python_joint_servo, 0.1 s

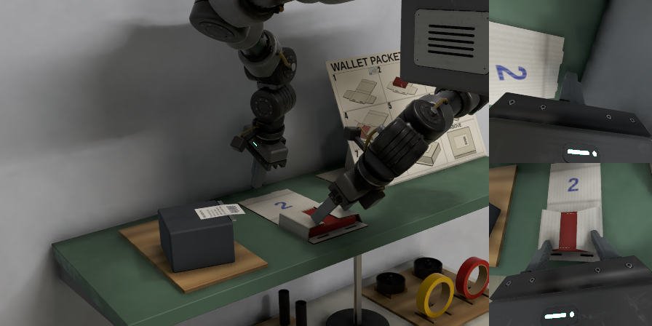R joints 46 2 -107 102 -5 -92 105, 390 77 41, 68 13 -73, 19 -98 0, 75. L joints 80 3 -123 66 -46 -17 65, 637 84 35, 38 -1 -93, 93 -2 38, 0. Torso joints 812. Camera -484 818 505, 81 -51 -30, -55 -84 -5
right.servo_j([0.799, 0.038, -1.871, 1.783, -0.093, -1.606, 1.827])
right.gripper.move(0.075)
left.servo_j([1.395, 0.058, -2.140, 1.160, -0.812, -0.296, 1.132])
left.gripper.move(0.000)
torso.move(0.812)

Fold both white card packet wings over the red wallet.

right.servo_j([0.795, 0.051, -1.863, 1.790, -0.097, -1.601, 1.816])
left.servo_j([1.395, 0.057, -2.140, 1.157, -0.812, -0.295, 1.131])
